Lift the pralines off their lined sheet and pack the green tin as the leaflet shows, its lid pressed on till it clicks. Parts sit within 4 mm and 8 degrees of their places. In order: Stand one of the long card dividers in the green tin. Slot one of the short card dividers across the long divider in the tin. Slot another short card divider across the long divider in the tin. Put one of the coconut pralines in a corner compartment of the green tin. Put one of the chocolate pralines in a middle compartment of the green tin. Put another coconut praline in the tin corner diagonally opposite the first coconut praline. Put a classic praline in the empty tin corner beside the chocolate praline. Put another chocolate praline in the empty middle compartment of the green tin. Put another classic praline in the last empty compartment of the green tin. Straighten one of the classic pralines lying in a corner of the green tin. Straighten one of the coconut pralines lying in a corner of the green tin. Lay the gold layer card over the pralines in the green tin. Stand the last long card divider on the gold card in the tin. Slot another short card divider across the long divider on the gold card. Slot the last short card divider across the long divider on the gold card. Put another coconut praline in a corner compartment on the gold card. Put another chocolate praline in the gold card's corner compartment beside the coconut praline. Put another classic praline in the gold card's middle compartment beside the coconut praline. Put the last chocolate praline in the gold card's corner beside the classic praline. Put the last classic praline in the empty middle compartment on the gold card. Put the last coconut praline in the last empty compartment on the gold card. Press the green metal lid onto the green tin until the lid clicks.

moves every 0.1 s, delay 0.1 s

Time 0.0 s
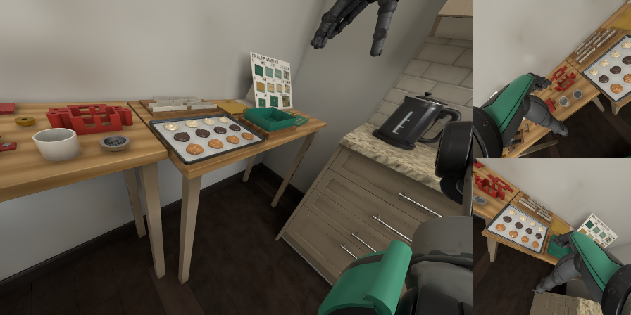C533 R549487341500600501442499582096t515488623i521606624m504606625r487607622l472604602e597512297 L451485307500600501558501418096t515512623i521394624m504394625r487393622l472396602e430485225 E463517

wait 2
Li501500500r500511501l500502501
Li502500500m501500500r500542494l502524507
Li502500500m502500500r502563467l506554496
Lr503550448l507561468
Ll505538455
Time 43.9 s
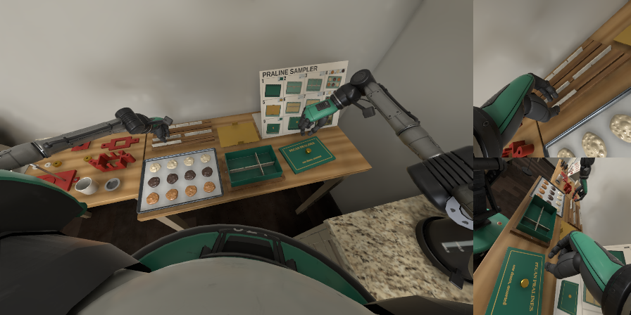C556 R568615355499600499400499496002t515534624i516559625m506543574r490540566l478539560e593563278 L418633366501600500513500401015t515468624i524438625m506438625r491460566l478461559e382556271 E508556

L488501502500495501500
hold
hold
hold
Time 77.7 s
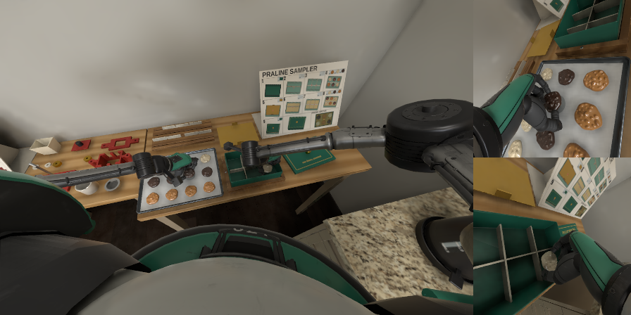C556 R530639332520597490554498584028t515517625i515576625m506543571r490540563l479540557e576550292 L449646329500600500447500415025t516481607i517426608m506456566r490459559l478459554e378556262 E508556

hold
hold
hold
hold
R502504500
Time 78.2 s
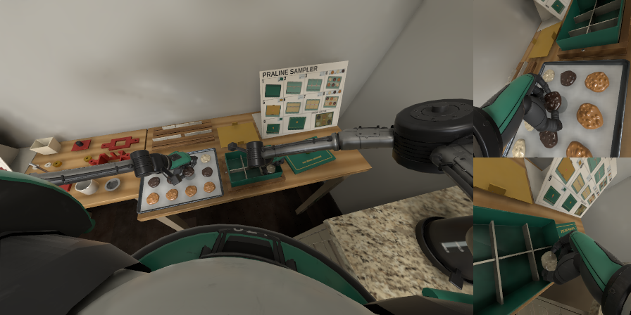C556 R532639332520597489554499584028t515517625i515576625m506543571r490540563l479540557e579549291 L449645329500600500447500415025t516481607i517426608m506456566r490459559l478459554e378554262 E508556

R504508500501500500500
R503510500
R501509500
hold
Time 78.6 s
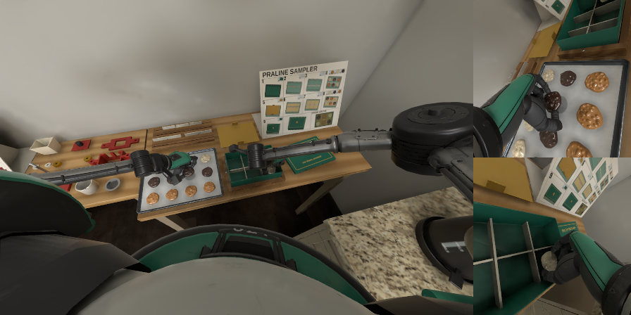C556 R533642332520598490554498584028t515516625i515575625m506543571r490540563l479540557e579551291 L449645329500600500447500415025t516481607i517426608m506456566r490459559l478459554e378554262 E508556

R500501500
hold
hold
Rt500502500i500499500 L509492501500498500500
Rt500499500i500499500 L519484502500497500500
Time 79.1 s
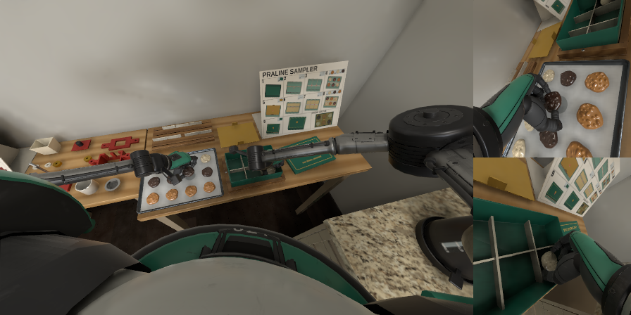C556 R533643332520597490554498584028t515516625i515575625m506543571r490540563l479540557e579552291 L449645329500600500447500415025t516481607i517426608m506456566r490459559l478459554e378554262 E508556

Ri500501500 L530478503500495501500
R501498500t500498500i500502500 L539476504500493501500
R499489501i500503500m500500501r500500501l500500501 L546479505500492500500
R498478503500500501500t500499500 L549485505500492500500e527534520
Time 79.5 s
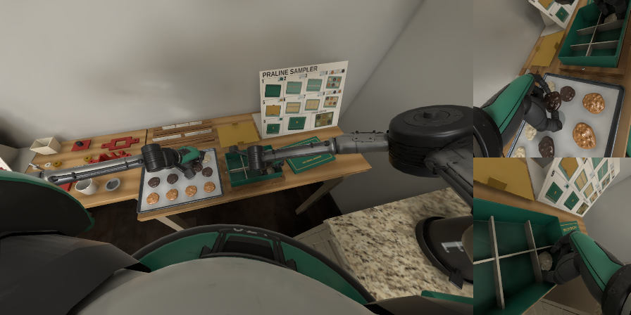C556 R533643332520597490554498584029t515515625i515576626m506543571r490540563l479540557e579551291 L461636330500600500454500411025t516481607i517426608m506456566r490459559l478459554e381560265 E508556

R503468505502500505500 L551491505501493500500e535536522
R511464508504500508500m500500501r500500501 L552496505501493501500t501496499i500503499e541537521
R525472516505499510500t500501500m500500501r500500501l500499501 L553498504500493501500e546534520
R535484523505499510500m500500502r500500502 L553500504500493500500
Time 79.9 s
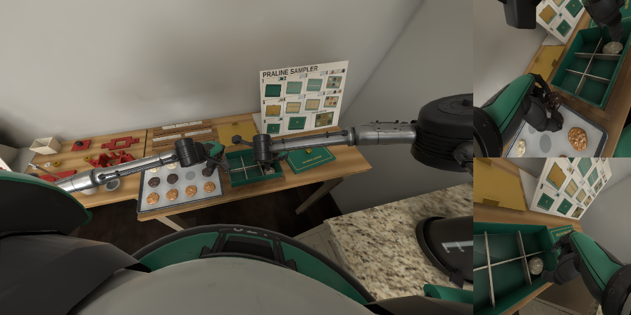C556 R536629335512599494554499584031t515514625i515578626m506543573r490540564l478540558e591542287 L486632332500600500466500406025t517481607i517426608m506456566r490459559l478459554e401579276 E508556

R533491522504499509500 L550506505501493500500
R523494516503500506500l501500501e519493487 L544514504501493500500
R512497508502500503500e510495493 L526523502
L509529500500499500500
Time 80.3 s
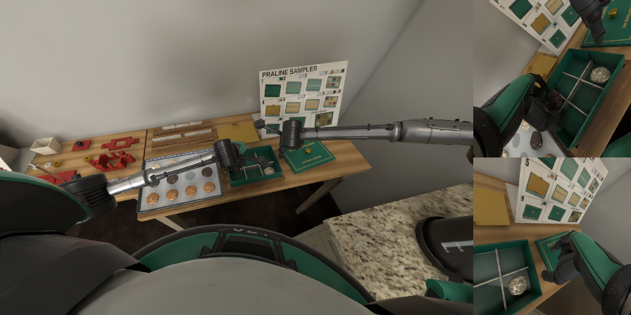C556 R547625343500600499553500585031t515515625i515578626m506543574r490540566l479539559e599539281 L506636334500600500475500403025t517481607i516425608m506456566r490459559l478459554e419588279 E508556

L499525499
L498516499
L499508500
hold
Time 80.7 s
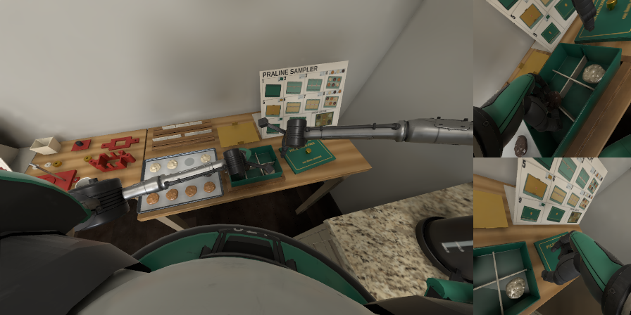C556 R548625344500600500553500585031t515515625i515578626m506543574r490540566l479539559e600539281 L507645334499600500476500403025t517481607i516425608m506456566r490459559l478459554e421590278 E508556

hold
hold
hold
hold
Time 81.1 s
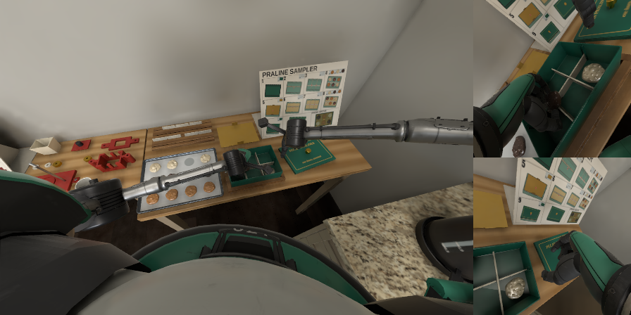C556 R548625344500600500553500585031t515515625i515578626m506543574r490540566l479539559e600539281 L507645334500600500476500403025t517481607i516425608m506456566r490459559l478459554e421590278 E508556

hold
L499500500
hold
hold
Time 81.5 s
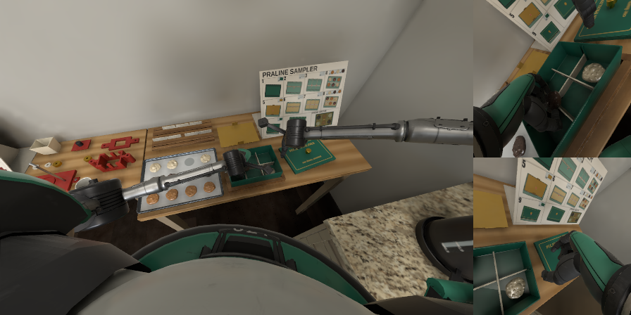C556 R548625344500600500553500585031t515515625i515578626m506543574r490540566l479539559e600539281 L507645334500600500476500403025t517481607i516425608m506456566r490459559l478459554e421590278 E508556

hold
Rt500495500i500504500 Lt500498500i500502500
Lt499500500i500501500
Lt499501500i500499500
Lt499502501i500498500
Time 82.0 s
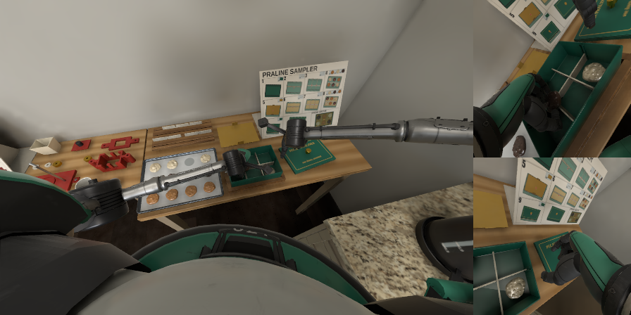C556 R548625344500600500553500585035t515512625i515581626m506543574r490540566l479539559e600539281 L506645334500600500476500403025t517481607i516425608m506456566r490459559l478459554e421590278 E508556

Ri500501500 Lt499503501i500497500
Lt500503502i499497501
Lt500504504i499495504m500500503r500500502l500500502
Lt499503503m500500506r500502503l501502503
Lm500500506r500502503
